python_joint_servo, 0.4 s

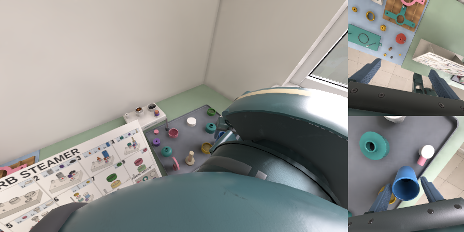R joints 88 123 -120 130 -111 64 -113, 162 -468 76, 1 0 -100, -83 -55 0, 66. L joints -25 130 36 88 126 -95 21, 438 367 435, 0 0 -100, 0 -100 0, 110. Torso joints 447. Base. Head -43 46. Camera 88 -55 576, 51 -48 -72, -68 -73 0
right.servo_j([1.529, 2.155, -2.099, 2.261, -1.940, 1.123, -1.975])
right.gripper.move(0.066)
left.servo_j([-0.439, 2.272, 0.635, 1.536, 2.193, -1.659, 0.366])
left.gripper.move(0.110)
torso.move(0.447)
base.move(0.000, 0.000, 0.000)
head.move(-0.749, 0.798)

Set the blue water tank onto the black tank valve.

right.servo_j([1.530, 2.155, -2.100, 2.260, -1.940, 1.124, -1.975])
right.gripper.move(0.048)
left.servo_j([-0.439, 2.271, 0.635, 1.537, 2.193, -1.658, 0.367])
